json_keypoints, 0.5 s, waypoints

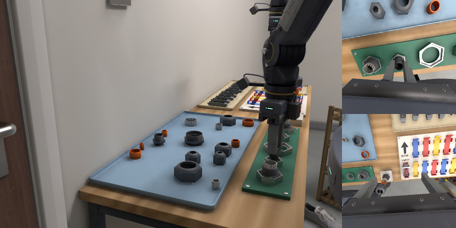R 371 -404 1056, 1 0 -100, 0 -100 0, 110. L 302 71 877, 0 0 -100, -24 -97 0, 21. Base. Camera 240 806 1164, 39 -88 -28, -91 -41 -1
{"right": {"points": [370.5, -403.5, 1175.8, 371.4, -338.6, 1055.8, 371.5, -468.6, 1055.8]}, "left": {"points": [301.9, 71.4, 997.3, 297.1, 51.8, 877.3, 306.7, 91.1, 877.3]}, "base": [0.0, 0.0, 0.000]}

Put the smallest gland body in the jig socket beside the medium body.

{"right": {"points": [370.8, -403.6, 1175.6, 371.7, -338.7, 1055.6, 371.8, -468.7, 1055.7]}, "left": {"points": [301.8, 72.0, 980.7, 298.1, 57.2, 860.7, 305.4, 87.0, 860.7]}, "base": [0.1, -0.1, 0.000]}
